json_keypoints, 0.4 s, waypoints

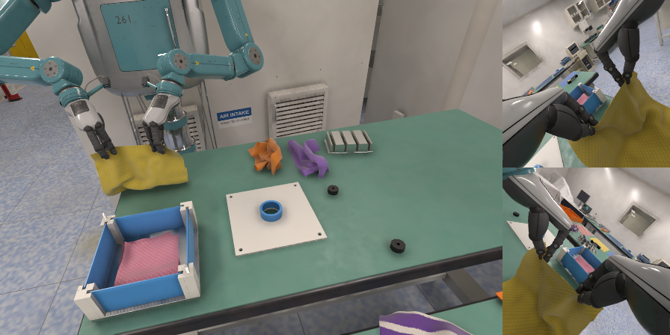R 441 -102 159, 10 17 -98, 94 30 15, 0, tips 12 42 125, 23 47 125, 3 51 126. L 439 15 146, 10 -17 -98, -95 28 -15, 0, tips 13 -42 124, 25 -46 124, 2 -49 127. Base. Camera 1102 175 503, -81 10 -57, 18 98 -8
{"right": {"points": [428.2, -122.5, 276.3, 431.1, -105.5, 157.1, 449.9, -99.4, 160.1], "thumb": [12.3, 41.9, 124.6], "index": [23.1, 46.8, 124.6], "middle": [3.0, 50.9, 126.1]}, "left": {"points": [426.7, 35.8, 263.7, 429.5, 18.3, 144.7, 448.5, 12.6, 147.6], "thumb": [13.0, -42.2, 124.4], "index": [25.1, -45.9, 124.3], "middle": [2.2, -48.7, 126.6]}, "base": [0.0, 0.0, 0.000]}

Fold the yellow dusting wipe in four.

{"right": {"points": [444.5, -120.0, 250.8, 453.8, -104.6, 131.7, 472.5, -98.7, 135.6], "thumb": [16.7, 62.1, 116.7], "index": [19.2, 35.1, 119.6], "middle": [4.8, 42.7, 121.8]}, "left": {"points": [442.7, 33.6, 238.9, 452.6, 17.9, 119.9, 471.4, 12.4, 123.9], "thumb": [17.6, -61.3, 116.8], "index": [20.0, -36.4, 119.8], "middle": [4.4, -40.4, 122.1]}}
